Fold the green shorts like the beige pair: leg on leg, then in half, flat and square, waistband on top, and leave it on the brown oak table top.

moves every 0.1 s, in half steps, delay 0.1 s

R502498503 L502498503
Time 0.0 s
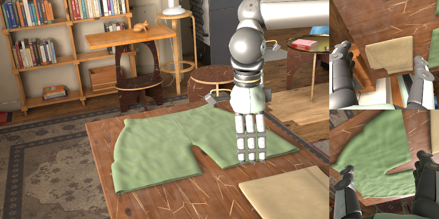C524 R561621572501600501496501400126t500425645i523574647m500574647r477574647e607534630 L539618468501600501504499600126t500576645i523426647m500426647r477426647e612540455

B502499501
B508495505
R501500502 L501498502 B517491510
B525486515
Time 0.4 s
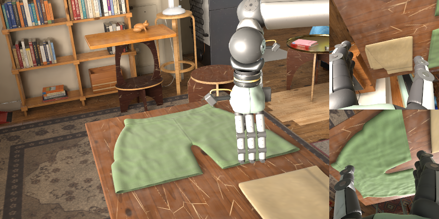C524 R560620572500600501497501400126t500425645i523574647m500574647r477574647e605534631 L538618468500600501503499600126t500576645i523426647m500426647r477426647e611540456

B533482519
B539479523
B545477526
B548475529
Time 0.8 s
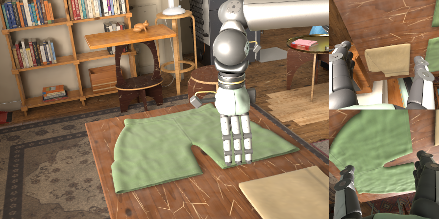C524 R543621573501600501503501400126t500425645i523574647m500574647r477574647e588534633 L528618468501600501497499600126t500576645i523426647m500426647r477426647e603540460

B551473530
B555471532
B554472532
B555472533
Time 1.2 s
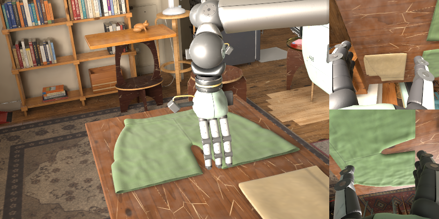C524 R520621571501600501512501401126t500425645i523574647m500574647r477574647e560534636 L515618465501600501488499599126t500576645i523426647m500426647r477426647e591540464

B552474531
B549475529
B543477526
B537480522
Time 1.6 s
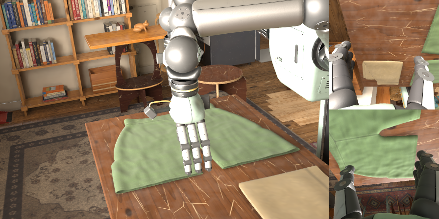C524 R497621567501600501522501402126t500425645i523574647m500574647r477574647e530534636 L502618461501600501478499598126t500576645i523426647m500426647r477426647e578540467

B530483518
B523487514
B516491510
B508496504
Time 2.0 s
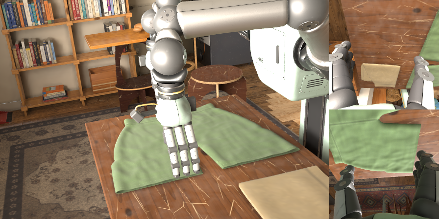C524 R485621565501600501527501404126t500425645i523574647m500574647r477574647e512534634 L495618459501600501473499596126t500576645i523426647m500426647r477426647e570540469

hold
hold
hold
hold
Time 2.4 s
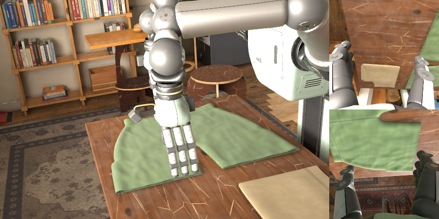C524 R485621564500600501527501404126t500425645i523574647m500574647r477574647e510534634 L495618459500600501473499596126t500576645i523426647m500426647r477426647e569540469

hold
hold
hold
hold
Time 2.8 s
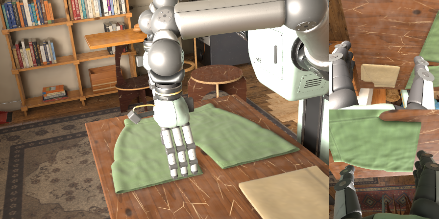C524 R484621564501600501527501404126t500425645i523574647m500574647r477574647e509534634 L494618459501600501473499596126t500576645i523426647m500426647r477426647e568540469

R498504511500494500500t500502500i500498500m500498500r500498500 L497504510500494500500t500497500i500503500m500503500r500503500
R492510520500488500500t500505502i500497501m500497501r500497501 L490510520500488500500t500494502i500503501m500503501r500503501e483502510
R487516527499484498500t500501500i500499500m500499500r500499500 L484516526500484500500t500499500i500501500m500501500r500501500
R488516528499482498500t500503500i500497500m500497500r500497500 L484516526499482498500t500498500i500503500m500503500r500503500
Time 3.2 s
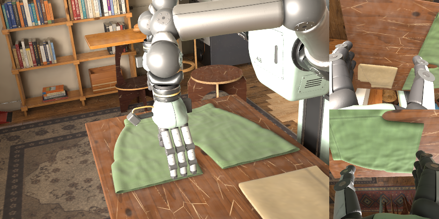C524 R483622567501600501532501405126t500427646i523572647m500572647r477572647e509534635 L493620461501600501467499595126t500572646i523428647m500428647r477428647e567540470

R487518529500480500500t500503499i500496499m500496499r500496499 L484518529499480498500t500497499i500504499m500504499r500504499
R485518531498480501500t500503499 L482518530498480501500i500504500m500504500r500504500
R486520535498478501500t500503499i500496499m500496499r500496499 L481522531498478501500t500497500i500504500m500504500r500504500
R486522535500476500500t500503500i500495500m500495500r500495500 L479522532500476500500t500497500i500505500m500505500r500505500
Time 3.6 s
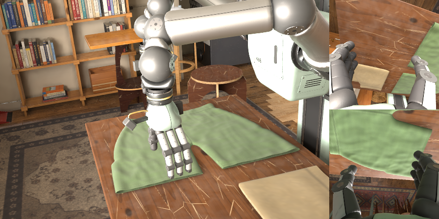C524 R479627573501600500546500411119t500431645i523567647m500567647r477567647e508536640 L489624467501600500454500589119t500569645i523433647m500433647r477433647e563542471

R482524537500474500500t500503500i500495500m500495500r500495500 L477524536500474500500t500497500
R481524538499474498500t500503500i500495500m500495500r500495500 L477526536500474500500t500497500i500504500m500504500r500504500
R482524540499472498500t500503500i500496500m500496500r500496500 L475526538500474500500t500497500i500504500m500504500r500504500
R480524541500472500500t500503499i500495500m500495500r500495500e498506518 L476526539499472498500t500496500i500504500m500504500r500504500
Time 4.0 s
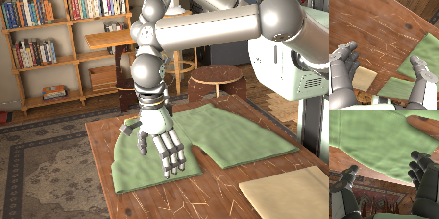C524 R475632581502600500563499422109t500434645i523561646m500561646r477561646e506538646 L483630474502600501437501578110t500566645i523438647m500438647r477438647e557546473

R482526543500472500500t500503499i500496500m500496500r500496500 L475526540499472498500i500504500m500504500r500504500
R480526544500472500500t500505500i500495500m500495500r500495500e490518524 L474528539498470501500t500495500i500504500m500504500r500504500
R479526542500470500500i500496500m500496500r500496500e483528527 L474528539498470501500i500504500m500504500r500504500
R479528542500470500500t500506500i500495500m500495500r500495500e481532528 L475530540500470500500t500496499i500504500m500504500r500504500
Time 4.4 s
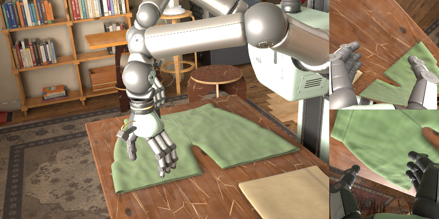C524 R471638590503600500578498438100t500438645i523556646m500556646r477556646e505540651 L477636482502600500422502562100t500561646i523443647m500443647r477443647e550550477

R480530544499470498500t500504500e486528525 L473530541500470500500t500497499i500505500m500505500r500505500
R480528544499470498500t500505500i500495500m500495500r500495500e490526524 L473530541500470500500t500496500i500505500m500505500r500505500e461520535
R480526544500470500500t500504500e491522521 L473528541500470500500i500505500m500505500r500505500
R480526544500470500500t500505500i500495500m500495500r500495500e491526521 L475528540498470501500t500495500i500505500m500505500r500505500
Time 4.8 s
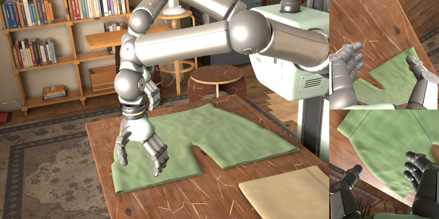C524 R466644599504600500590497457090t500443645i523551646m500551646r477551646e503545658 L471643491503600500410503543091t500557645i523449647m500449647r477449647e543555483

R480528541500470500500t500504500e489532523 L474530539499470498500t500495500i500505500m500505500r500505500
R480528541500470500500t500506500i500495500m500495500r500495500e489534523 L474528539499472498500t500494500i500505500m500505500r500505500
R479526540500470500500 L474528539500472500500i500504500m500504500r500504500
R482524540500472500500t500506500i500495500m500495500r500495500 L477526536498472501500t500495500i500505500m500505500r500505500
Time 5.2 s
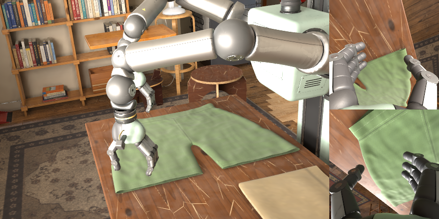C524 R461651608504600500598496479080t500448645i523546646m500546646r477546646e501551664 L465650500505600500402504522080t500552645i523454647m500454647r477454647e536561491

R482524537500474500500t500504500i500496500m500496500r500496500e493522515 L478526535498472501500i500504500m500504500r500504500
R484524539500474500500t500505500i500495500m500495500r500495500e490530517 L478526535500472500500t500494500i500505500m500505500r500505500e473524549
R484524536500474500500i500496500m500496500r500496500 L479524532500474500500i500504500m500504500r500504500
R483522534500476500500t500505500i500495500m500495500r500495500 L479522532500476500500t500495500i500505500m500505500r500505500
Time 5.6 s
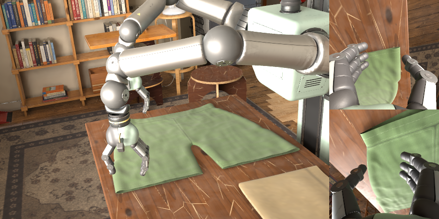C524 R457656616505600501600495499070t500453645i523541646m500541646r477541646e500556668 L459656507505600501400505500070t500547645i523459647m500459647r477459647e530566499

R485518531500478500500t500505500i500496500m500496500r500496500e495520506 L481522528500478500500t500493500i500504500m500504500r500504500
R488518528500478500500t500506500i500495500m500495500r500495500e493528510 L484520526500480500500i500505500m500505500r500505500
R488518528500480500500i500496500m500496500r500496500 L486518525498480501500i500504500m500504500r500504500
R489514525500482500500t500505500i500495500m500495500r500495500 L488518524498482501500t500495500i500505500m500505500r500505500
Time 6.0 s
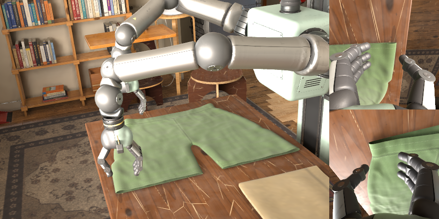C524 R453661623505600501599495516060t500459645i523536646m500536646r477536646e499560671 L455661514505600501401506484059t500541645i523464647m500464647r477464647e525572509

R491514521500484500500t500505500i500496500m500496500r500496500 L488516521500484500500t500495500i500504500m500504500r500504500
R493512517500486500500t500505500e494520502 L490512517500486500500t500495500
R495506511500492500500t500505500e496516501 L497506510t500495500e493514525
Rt500503500i500499500m500499500r500499500 Lt500495499i500503499m500503499r500503499
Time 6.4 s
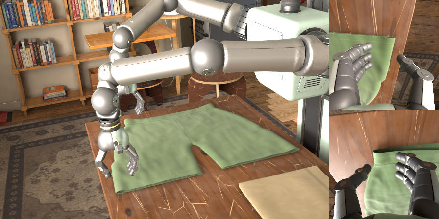C524 R451665628505600501596494527050t500464645i523532646m500532646r477532646e499563672 L451664518506600501404506473050t500536645i523468647m500468647r477468647e523579518

R505496496t500511498i500494499m500494499r500494499 Lt500489498i500506499m500506499r500506499
R505496496t500502500i500499500m500499500r500499500 Lt500499500i500501500m500501500r500501500
Rt500507499i500497500m500497500r500497500 Lt500501500i500498500m500498500r500498500
Rt500498501i500502501m500502501r500502501
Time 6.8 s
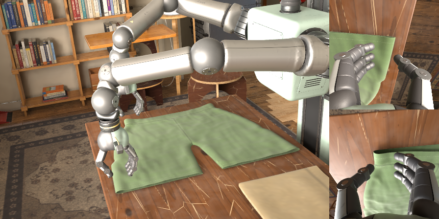C524 R451664628505600501596495528042t500470644i523529646m500529646r477529646e499563673 L451664518505600501404506473041t500530644i523471646m500471646r477471646e523578518

L507498500
R504496499 L512498499
R506496498t500498500i500501500m500501500r500501500 L510498497501498502500
hold
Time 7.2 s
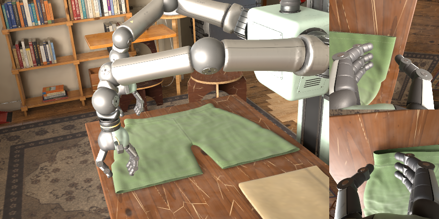C524 R451664628505600501596494528044t500469645i523530647m500530647r477530647e499563673 L452664518505600501404505473046t500533645i523469646m500469646r477469646e523578517

L506500498500500500500
hold
R502500499
R500504497 L507504500
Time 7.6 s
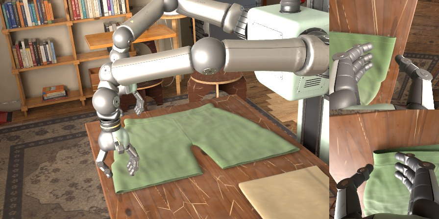C524 R451664628505600501596495528045t500468645i523531647m500531647r477531647e499563673 L452664518505600501404505472046t500533645i523469646m500469646r477469646e523578517

R502510496 L506512498
R501516494 L504518499
R501520494 L503522500
R501522494 L503522500
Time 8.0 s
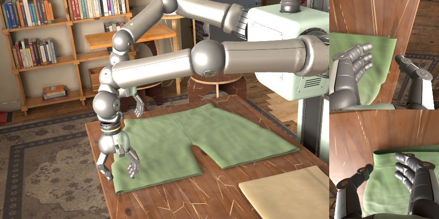C524 R451667627505600501596494528045t500468645i523531647m500531647r477531647e498565672 L452668518505600501404505472046t500533645i523469646m500469646r477469646e523579517

R501524494 L504524499
R501522494e490528493 L504524499
R501522494e491528494 L504522499
R502520496e493522493 L504518499
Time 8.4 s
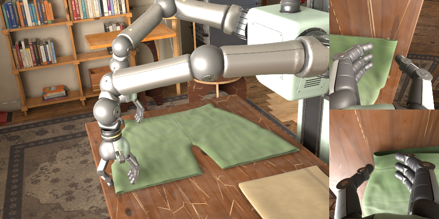C524 R450673626505600501596494528045t500468645i523531647m500531647r477531647e497569671 L451673518505600501404505472046t500533645i523469646m500469646r477469646e522583518

R502514496 L504514499
R502506496 L504506499
hold
L504502499
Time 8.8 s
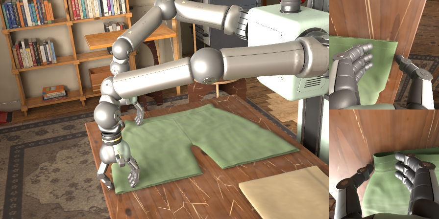C524 R450675626505600501596495528045t500468645i523531647m500531647r477531647e496571671 L451675518505600501404505472046t500533645i523469646m500469646r477469646e522585519

Rt500499501
Rt500501501i500498500m500498500r500498500 Lt500499500i500501500m500501500r500501500
R504506499t500502500 L507504500t500498500
Rt500508498i500495499m500495499r500495499 L508506501t500491499i500505500m500504500r500505500
R507506500t500518495i500490498m500490498r500490498 L510506500t500481495i500509498m500509498r500509498
R507506500t500528490i500485496m500485496r500485496 L513506501t500478494i500511498m500511498r500511498
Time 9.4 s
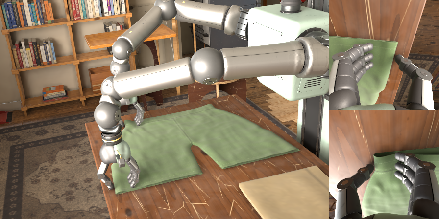C524 R450675625505600501596495528043t500470645i523530646m500530646r477530647e496571671 L451675518505600501404505472044t500531644i523470646m500470646r477470646e522585518

R507504500t500527489i500484496m500484496r500484496 Lt500476491i500514497m500514497r500514497
R506502501t500519492i500486497m500486497r500486497 L509502499t500480492i500514497m500514497r500514497
R506500501t500508498i500491499m500491499r500491499 Lt500488496i500511498m500511498r500511498
R506500501t500500503i500496501m500495501r500496501 L508500497t500497501i500506500m500506500r500507500
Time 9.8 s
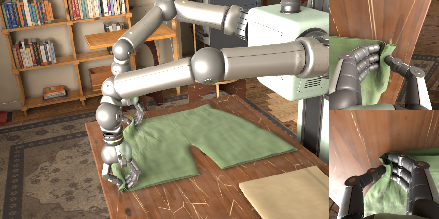C524 R451676626506600501596494528001t500496635i523515643m500515643r477514643e496571671 L452676519505600501404506472005t500506637i523484643m500484643r477483643e522585517

R506500501t500496504i500500501m500498501r500501501 L510500500t500503504i500501501m500503501r500502501
R508500501t500490506i500504502m500501502r500504502 Lt500505504i500499502m500502501r500500502
R508502501t500485507i500506503m500504502r500507503 L509502499t500507504i500497502m500500501r500498502
R507502503t500489506i500504503m500503502r500504503 L510502500t500513506i500495503m500496502r500495503
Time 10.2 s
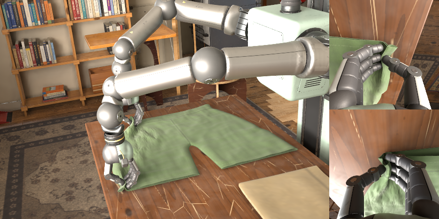C524 R452675626505600501596495528003t500493639i523512644m500514644r477512644e496571672 L453676519505600501404505472001t500505639i523489644m500487644r477489644e523584515

R508502501t500493503m500503502r500503502 L510502500t500513506i500495503m500495503r500494503
R508504501t500498502 L510504500t500507504i500496502m500497502r500496502
R508504501t500499500m500502501 L510506500t500501501i500499501r500499501
R508504501t500510496i500497499m500497499r500496499 L510506500t500491497i500504499m500504499r500505499
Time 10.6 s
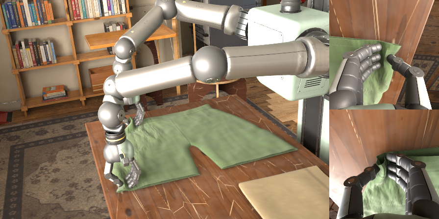C524 R453675626505600501596495528014t500483645i523514646m500515646r477515646e497571673 L454675519505600501404505472012t500515644i523485646m500485646r477486646e523583513

R508506501t500521491i500491497m500491497r500490497 L510506500t500481491i500510496m500510496r500510496
R508504501t500528485i500487495m500487495r500486494 L510506500t500475486i500514494m500514494r500514494
R507502503t500522488i500489496m500488496r500488495 L509504499i500512495m500512495r500512495
R507502503i500491497m500487496r500490496 L510504500t500483490m500513495r500508497
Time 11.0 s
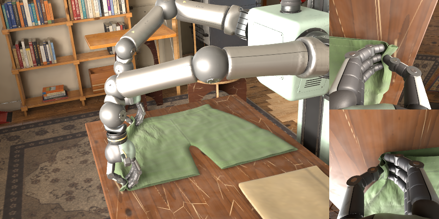C524 R454675626505600501596495528001t500493641i523508644m500513644r477508644e497571674 L455676520505600501404505472000t500505640i523494643m500488645r477493643e523582511

R508502501 L510504500i500504499
R510502503t500519489m500486495 L509502499t500483490m500514495
Ri500496499m500485495 Lm500515495
Rr500493497 L506504498i500503499r500505498
